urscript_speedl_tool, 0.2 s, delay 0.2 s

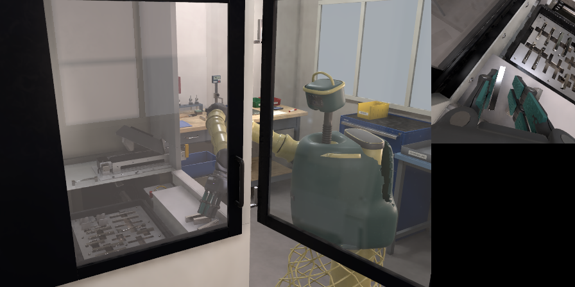R -39 733 1461, -35 87 -34, -70 0 71, 33. Base. Camera 961, 0 29 96, 100 1 0

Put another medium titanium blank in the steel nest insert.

speedl(in_tool([0.000, 0.000, 0.000, 0.00, 0.00, 0.00]), a=5)
rq_move(180)
set_base([0.000, 0.000, 0.00])
